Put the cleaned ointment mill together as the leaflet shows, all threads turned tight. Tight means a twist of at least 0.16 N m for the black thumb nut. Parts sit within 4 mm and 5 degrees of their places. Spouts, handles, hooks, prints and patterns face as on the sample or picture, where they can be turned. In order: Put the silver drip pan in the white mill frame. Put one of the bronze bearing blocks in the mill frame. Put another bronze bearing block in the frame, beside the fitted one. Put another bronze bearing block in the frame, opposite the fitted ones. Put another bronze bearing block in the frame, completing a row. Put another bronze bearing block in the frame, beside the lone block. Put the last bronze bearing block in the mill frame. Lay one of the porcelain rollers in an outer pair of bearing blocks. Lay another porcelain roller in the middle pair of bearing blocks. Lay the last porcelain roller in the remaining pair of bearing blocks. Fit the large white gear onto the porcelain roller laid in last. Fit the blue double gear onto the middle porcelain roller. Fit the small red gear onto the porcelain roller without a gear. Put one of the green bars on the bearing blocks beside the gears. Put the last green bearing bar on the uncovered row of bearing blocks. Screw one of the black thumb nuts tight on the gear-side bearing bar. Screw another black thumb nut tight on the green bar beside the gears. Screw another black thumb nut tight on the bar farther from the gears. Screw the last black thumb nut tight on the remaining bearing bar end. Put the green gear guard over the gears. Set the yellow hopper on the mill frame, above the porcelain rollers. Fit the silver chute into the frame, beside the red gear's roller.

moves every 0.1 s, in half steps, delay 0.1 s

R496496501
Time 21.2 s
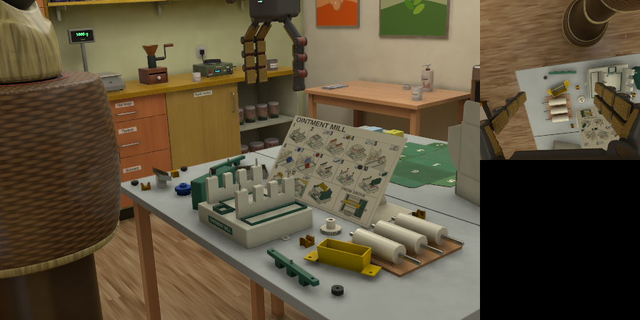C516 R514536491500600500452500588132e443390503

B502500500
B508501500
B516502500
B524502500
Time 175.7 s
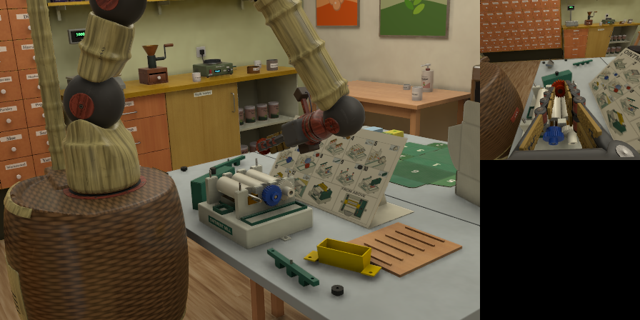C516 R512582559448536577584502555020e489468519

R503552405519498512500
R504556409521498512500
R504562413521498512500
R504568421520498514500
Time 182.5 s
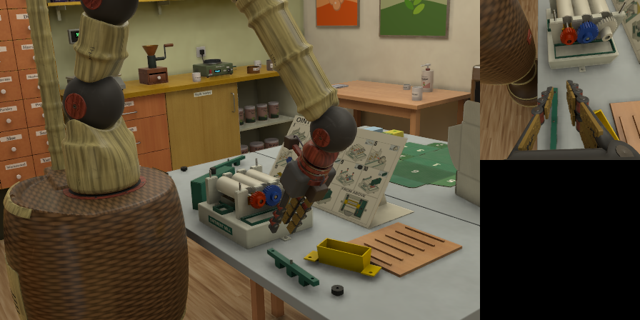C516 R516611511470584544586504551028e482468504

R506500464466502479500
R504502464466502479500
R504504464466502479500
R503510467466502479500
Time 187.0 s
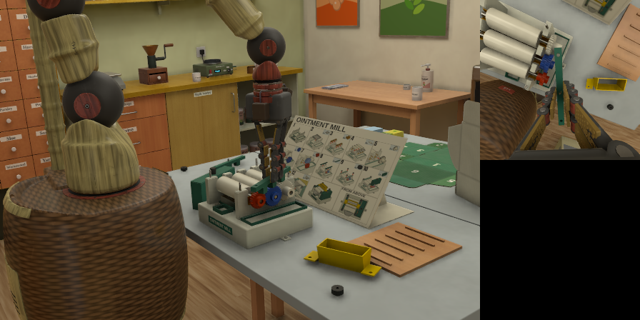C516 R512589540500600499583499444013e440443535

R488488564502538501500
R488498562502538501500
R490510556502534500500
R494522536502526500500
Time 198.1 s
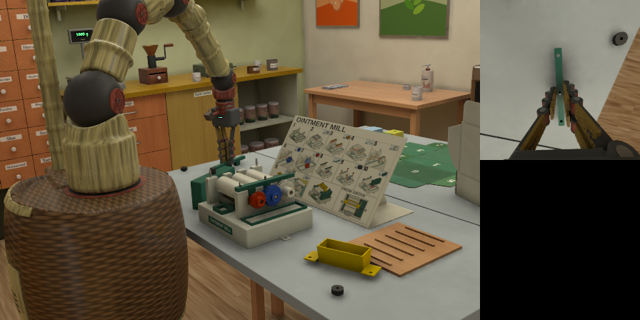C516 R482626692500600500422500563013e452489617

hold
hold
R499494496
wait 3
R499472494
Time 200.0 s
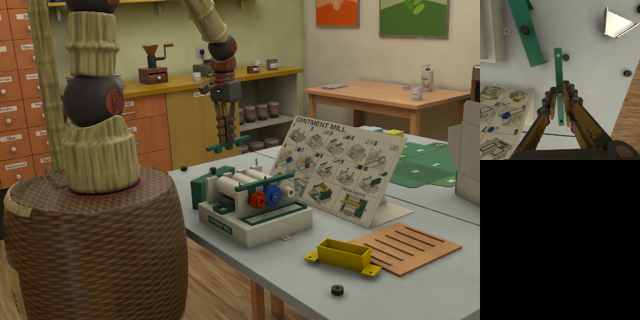C516 R486595642501600501432500573013e445454576

R507466396498508500500
R508466393498508500500
R508468391498508500500
R508472391498508500500
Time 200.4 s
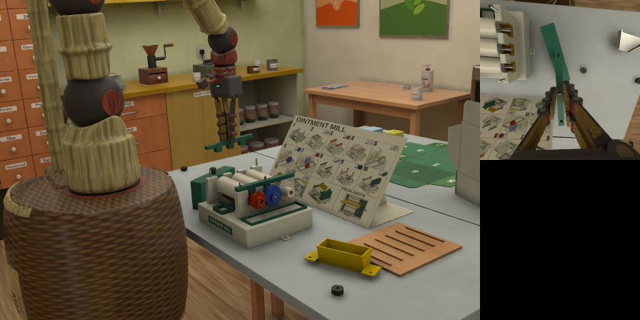C516 R487588620500600501436500577013e440446560

R508478391498508500500
R508484391498508500500
R508490393498508499500
R506504402498508499500
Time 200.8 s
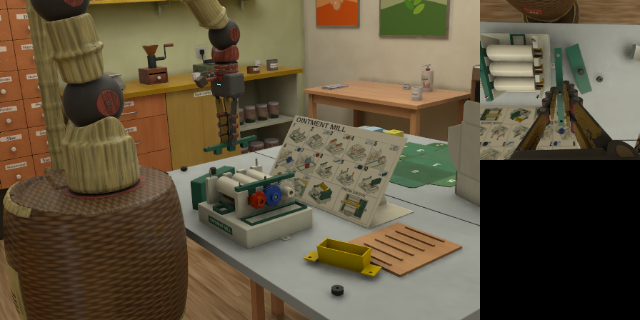C516 R489585597500600501441499581013e433442546

R505520417496506501500
R504530446496504501500
R502532475498504499500
R502520491
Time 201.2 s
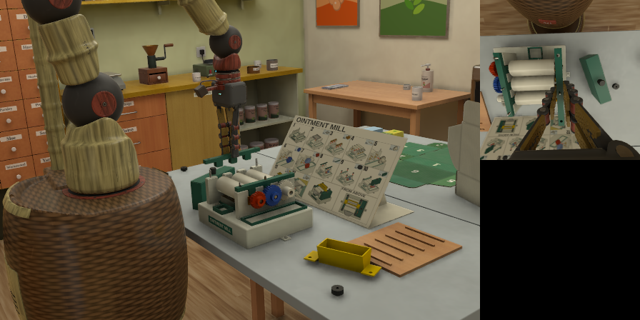C516 R489590586500600500444500583013e433443544

R499506496500500500500
hold
hold
hold
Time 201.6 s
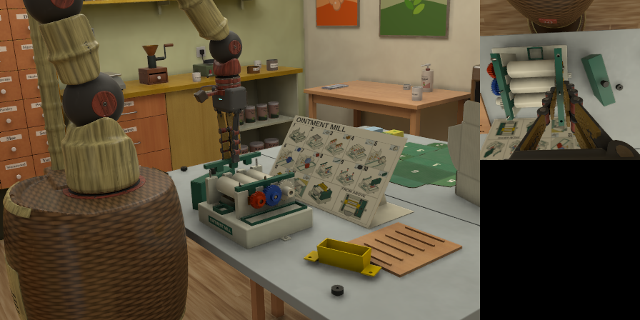C516 R489592585500600500444500583013e435444545

hold
hold
R500498498
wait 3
R500498498
R501502498
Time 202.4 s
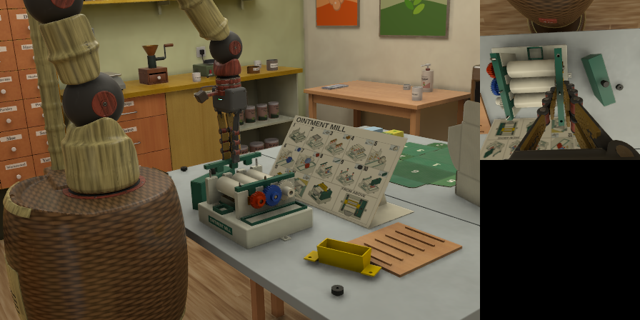C516 R490593585500600500444500583013e435444545

R501506498
R500508498
R499506496
R499506496
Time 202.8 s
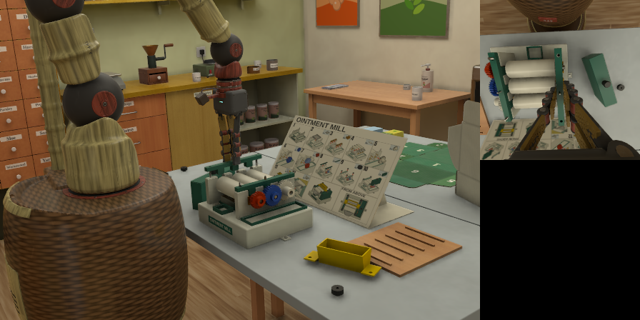C516 R490595585500600500444500583013e437444546

R500506498
R500508498
R500506498
R497506497
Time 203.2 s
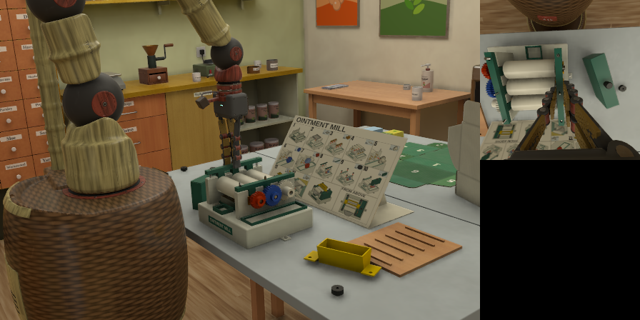C516 R490597585500600500444500583013e438445547

R497506497
R500508498
R500504498
R500500498
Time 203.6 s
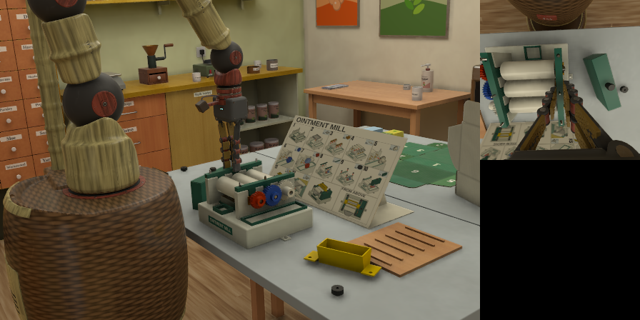C516 R490599585500600500444500583013e440446548

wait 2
R500496498
hold
R500496498500500500500
hold
R500498498500500500511
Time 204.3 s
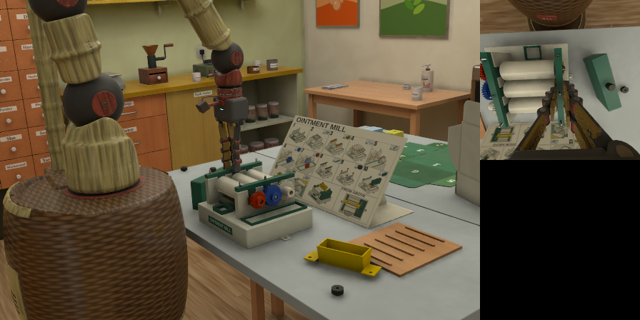C516 R490599585500600500444500583013e439446548

hold
hold
hold
hold
hold
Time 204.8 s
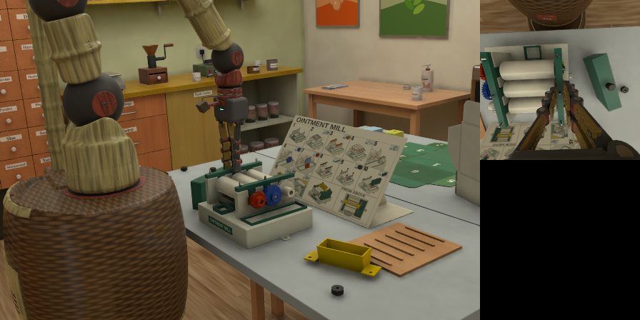C516 R490599585500600500444500583017e440446548

hold
hold
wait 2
R499476496501500498500
R496454501501498498511
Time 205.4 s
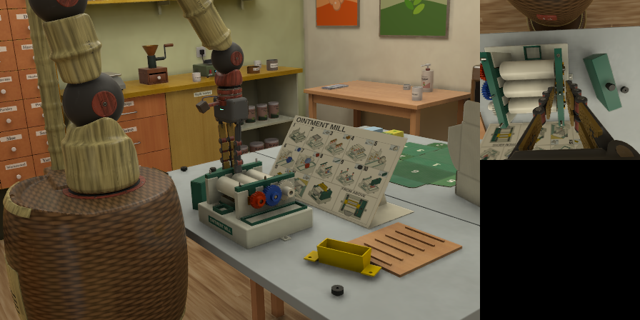C516 R490598585501600500444500583024e438445547

R487442525500486500500
R479448552500474500500
R472468576500466500500
R467490590500464502500
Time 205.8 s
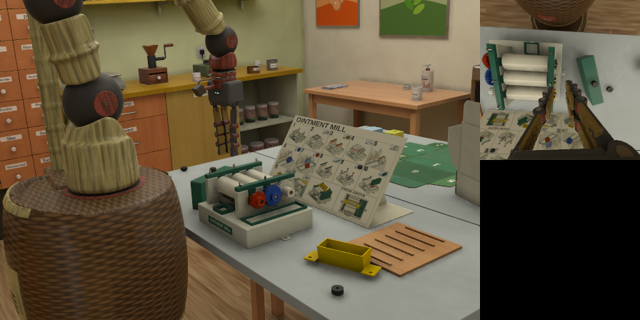C516 R486588595502600500432501573026e433443546

R464508594500464502500
R464518592500464502500
R463528589500462502500
R464534586502462501500
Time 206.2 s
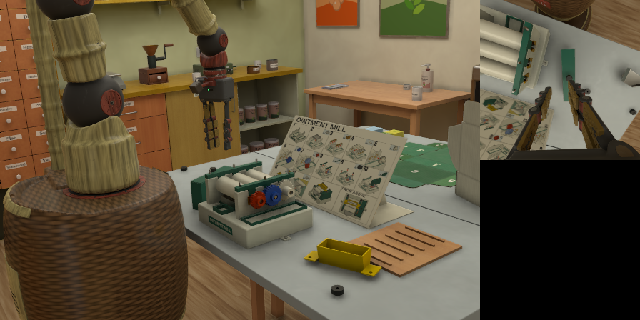C516 R480591613501600499417501555035e435445555

R468544583502464501500
R471552579502464501500
R473564572502464501500
R475570561502464500500
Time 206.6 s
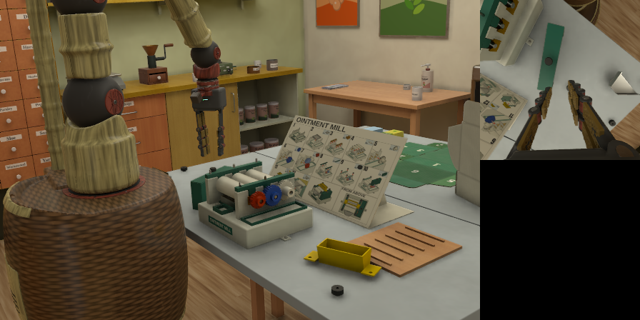C516 R472603633500600499404501528035e441453574

R482574545502466500500
R486570530504470501500
R493558514504478501500
R497544503502486500500
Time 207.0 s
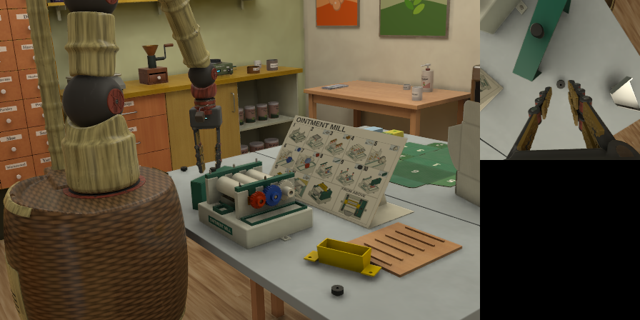C516 R469618641500600499400500507035e444462587

R500522498502492500500
R499506496
hold
hold
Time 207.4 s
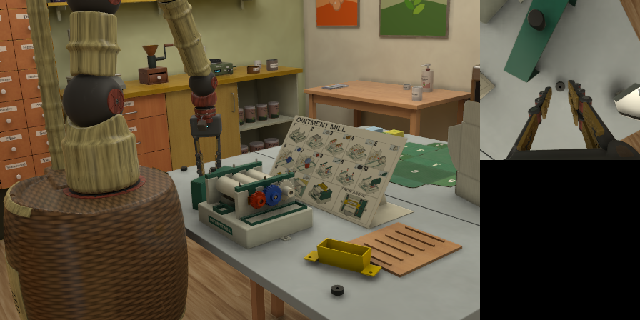C516 R469621641500600500400501503035e444464588

R500510498
R500522498
R500526498
R500522498500500500475
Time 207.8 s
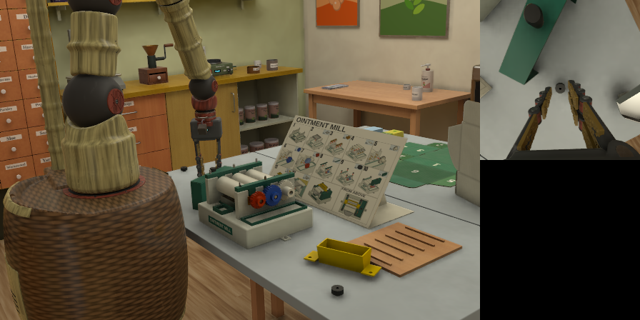C516 R469624641500600500400500503035e445466590

R500516498
R500512498
hold
hold
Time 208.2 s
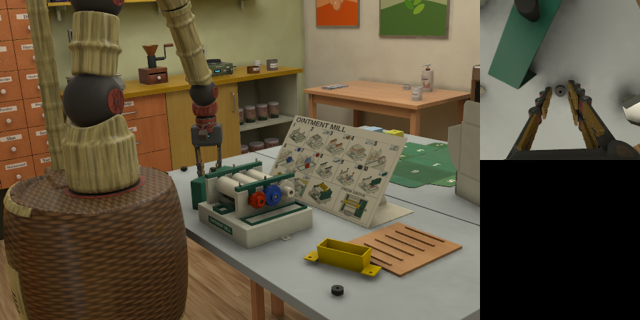C516 R469629641500600500400500503033e446469592

hold
hold
hold
hold
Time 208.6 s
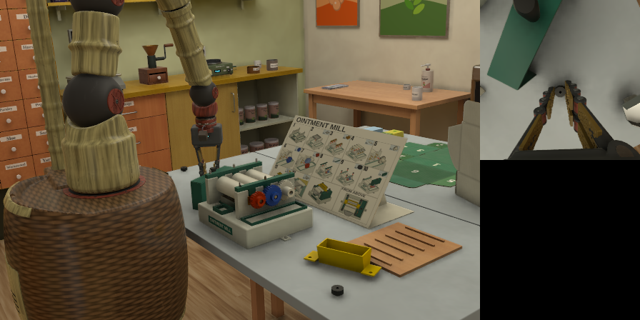C516 R469629641500600500400500503022e446469592

R500476498502496500500
R499452496502490500500
R502426491500480500500
R509412486498470500500
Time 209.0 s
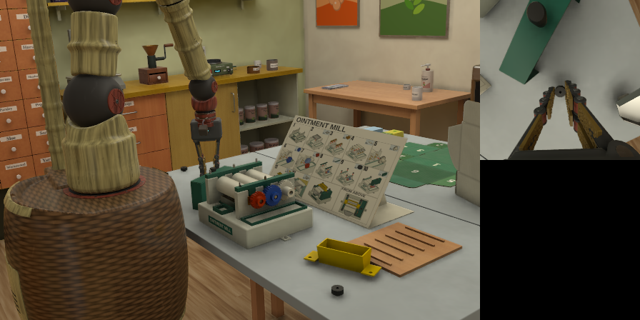C516 R470620640501600501400501495021e444463587

R517408478498464500500
R523412466498462500500
R531418456500462500500
R537424448500464500500
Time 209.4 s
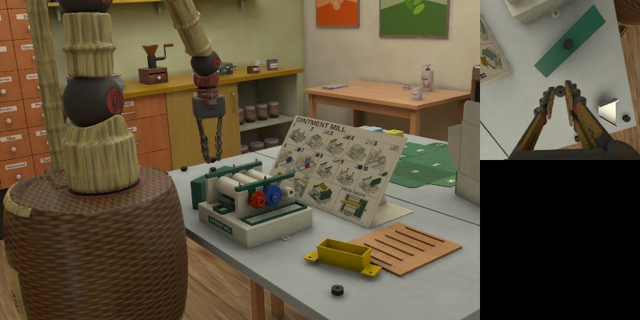C516 R474604635500600501404501471021e442455577

R541434439498464500500
R547442436498462499500
R550452431498462499500
R553458428498462499500
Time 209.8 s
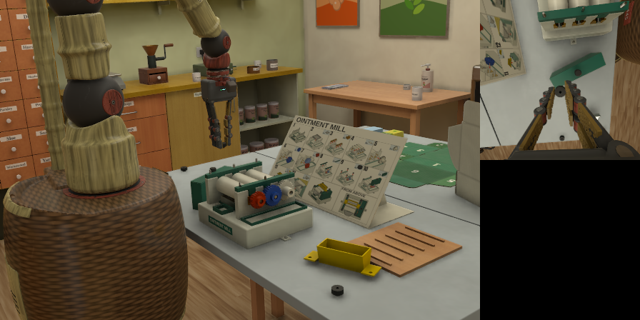C516 R484590621500600501417501444021e439446561

R554464424498462499500
R556470423500462498500
R556476421498462499500
R555482419498462499500
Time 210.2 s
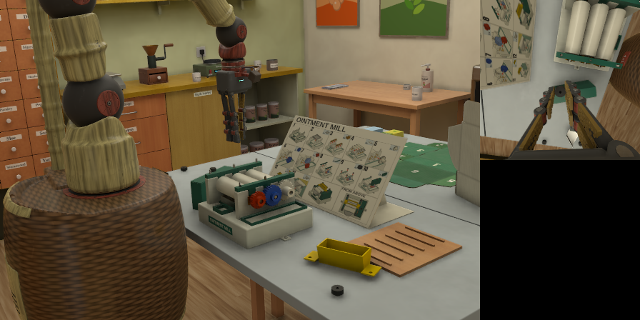C516 R494584607500600501434501425021e439444553

R558486421498462499500
R560492421498464499500
R560496421498464499500
R557500419500462498500
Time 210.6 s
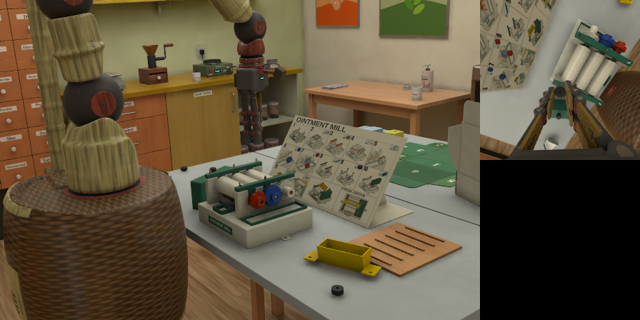C516 R507582591500600501456500410021e441443548

R557506419500462498500
R558514421498462499500
R553522428498464499500
R545530436498468499500
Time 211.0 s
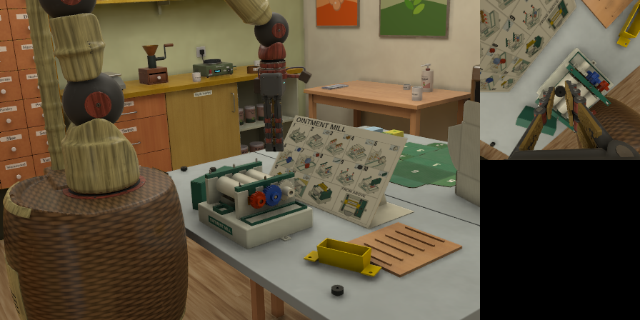C516 R519584575500600501483501401021e446444545

R529534456497476497500
R513534476500484498500
R504520491500492498500
hold
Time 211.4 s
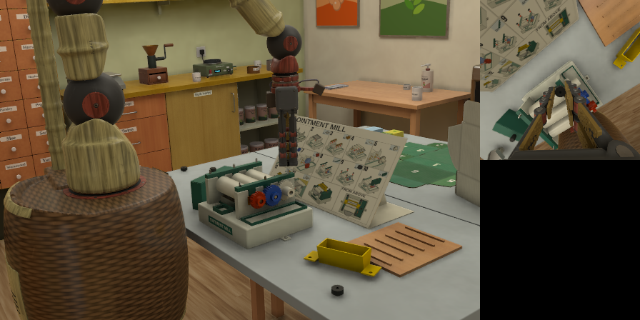C516 R524592567500600500499500400021e454448544

hold
hold
hold
R500500498
R500504498
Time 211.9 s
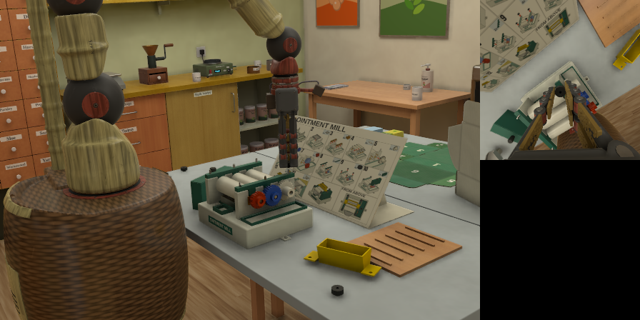C516 R524592567501600500499500400021e454448544

R500506498
R498506499
R498506499
R498508499
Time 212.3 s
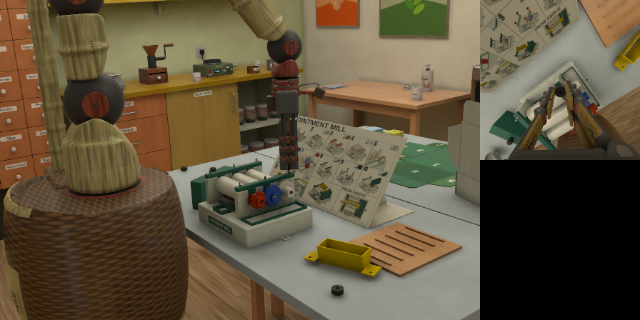C516 R524593567501600500499500400021e455448544

R500510498
R500510498
R500506498
R500498498
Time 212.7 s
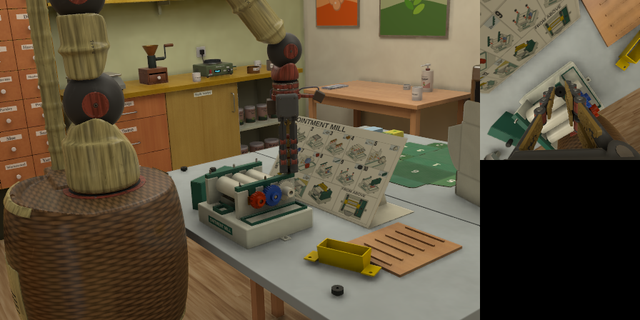C516 R524595567500600500499500400021e457449545

hold
hold
hold
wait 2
R499498496500544500500
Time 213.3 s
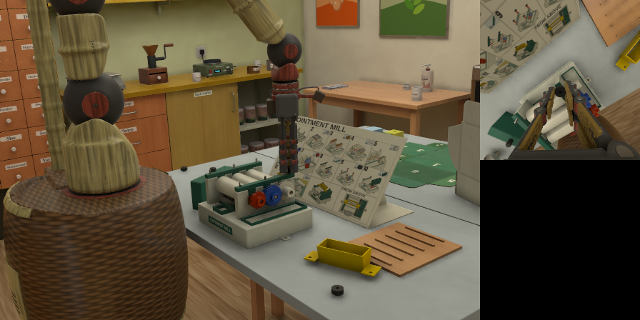C516 R524595567500600500499500400021e456449545

R499498496500590500500
R499498496500608500500
R499498496500610500500
R499496496500610500500
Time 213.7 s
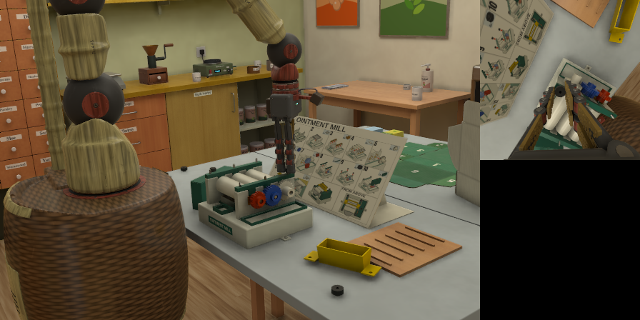C516 R524595567501600500441500419021e456449545

R500496498500610500500
R500496498500608500500
R500496498500608500500
R500496498500610500500
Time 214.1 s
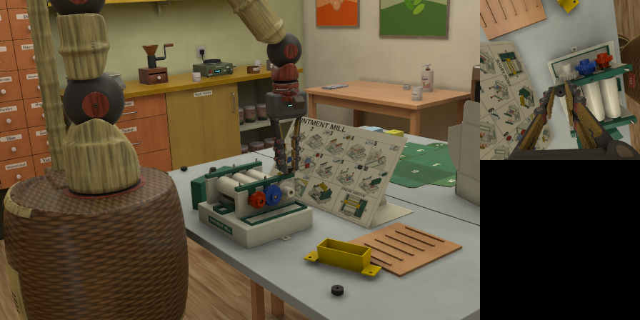C516 R524595567501600500401501487021e456449545

R500496498502610500500
R500496498502610500500
R500496498500608500500
R500496498502608500500
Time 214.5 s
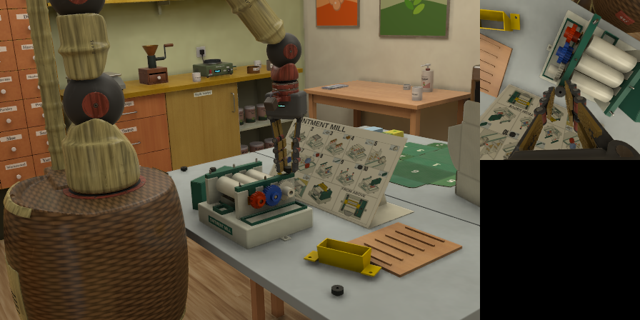C516 R524595567501600500417501556021e456449545

R500496498502610500500
R500496500502610500500
R500496500502610500500
R500496500502610500500
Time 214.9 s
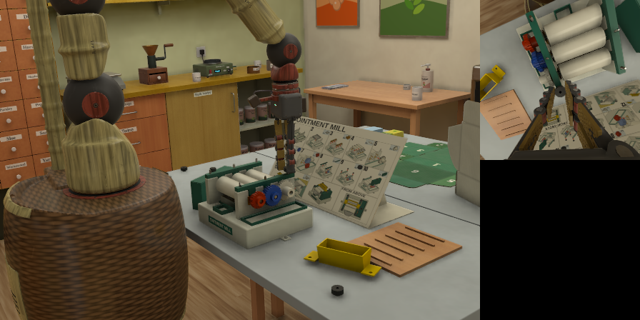C516 R524595567501600499493501600021e457449545

R502496500502608500500
R502496500502608500500
R501496498502610500500
R501496498501610498500
